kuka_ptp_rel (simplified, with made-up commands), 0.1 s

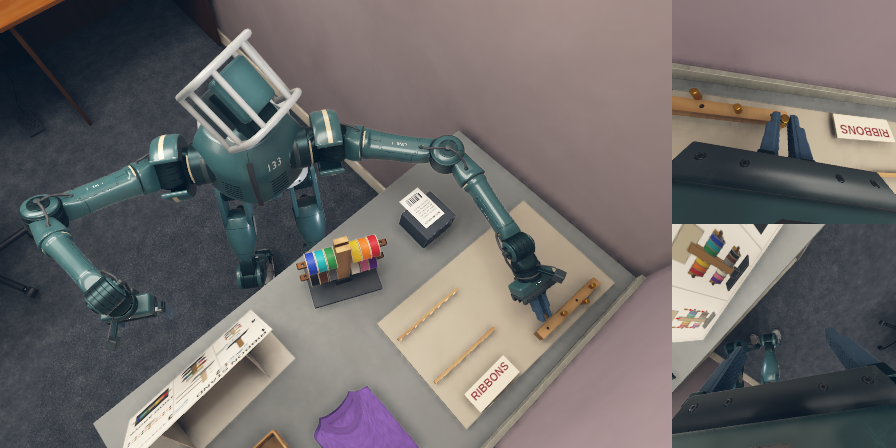R joints 126 60 -110 101 -71 98 -141, 432 -319 162, 0 0 -100, 0 -100 0, 110. L joints 108 70 -118 55 -85 32 10, 600 684 101, 73 29 -61, 39 -92 3, 12. Torso joints 351. Base. Camera 765 116 1274, -41 6 -91, 18 98 -1

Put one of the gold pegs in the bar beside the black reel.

L: PTP_REL {A1 1.55, A2 -0.54, A3 0.02, A4 2.70, A5 -1.67, A6 3.42, A7 5.40}
L: GRIP(8.5)
